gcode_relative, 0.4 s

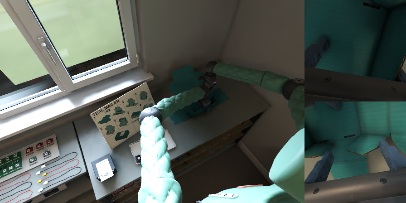R 902 -362 83, -9 -2 -100, 97 20 -9, 86. L 803 -297 16, 6 -25 -97, -98 -21 -1, 99. Base. Camera 112 257 1180, 58 -13 -80, -26 -96 -4

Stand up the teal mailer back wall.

T1 G91 G1 X-27.5 Y-5.7 Z5.0 A-0.5 B1.9 C0.0 S84.7
T2 G91 G1 X0.4 Y-0.1 Z6.2 A0.6 B-1.9 C0.4 S100.0
M100 (base) -0.1 0.0 -0.1
